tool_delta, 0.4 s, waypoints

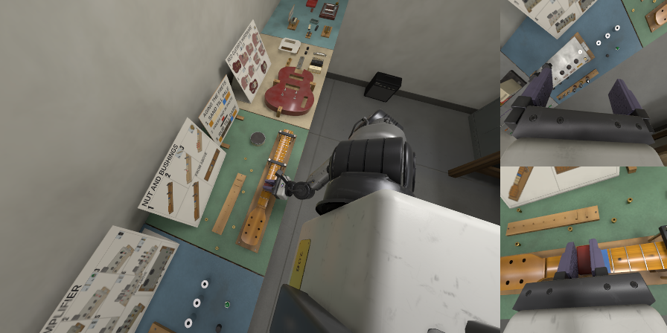R 82 786 260, -80 52 30, 35 1 93, 21. L -261 355 -362, -18 95 24, 93 8 36, 94. Base. Head -69 66. Camera 889, 0 91 41, 100 0 0

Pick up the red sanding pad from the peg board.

R499500501499502499511 L500500500 B500500500 E500500
